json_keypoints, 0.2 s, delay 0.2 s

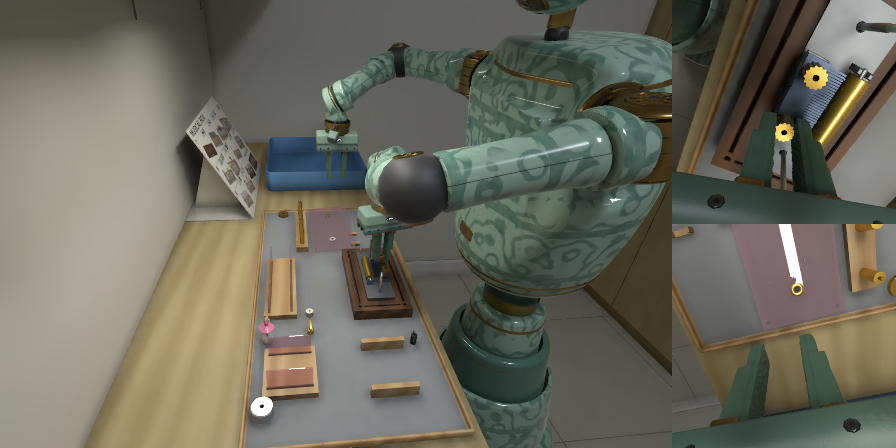R 398 -334 139, 0 0 -100, 100 -1 0, 27. L 328 -23 70, 0 0 -100, 98 22 0, 14. Base. Camera 528 703 570, -11 -86 -49, -99 11 3
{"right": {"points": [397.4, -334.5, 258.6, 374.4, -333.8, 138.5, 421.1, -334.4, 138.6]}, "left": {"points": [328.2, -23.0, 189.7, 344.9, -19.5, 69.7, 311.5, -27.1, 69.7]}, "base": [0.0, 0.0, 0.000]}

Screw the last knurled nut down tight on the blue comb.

{"right": {"points": [397.4, -334.5, 258.8, 374.4, -333.8, 138.7, 421.1, -334.4, 138.9]}, "left": {"points": [328.3, -22.3, 189.3, 341.7, -20.9, 69.3, 314.9, -24.3, 69.3]}, "base": [-0.1, 0.0, 0.000]}
